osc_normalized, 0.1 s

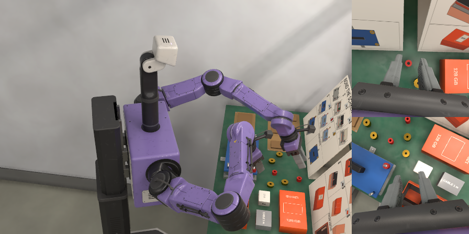R 428 -133 164, 42 13 -90, 30 -95 0, 34. L 641 -76 100, 44 -24 -87, -48 -88 1, 34. Base. Camera -98 -1337 1325, 14 79 -59, 98 -18 0

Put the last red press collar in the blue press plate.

[0.000, 0.000, 0.000, 0.000, 0.000, 0.000, 0.28, 0.003, -0.001, -0.057, 0.000, -0.003, -0.005, 0.28, 0.000, 0.000, 0.000]
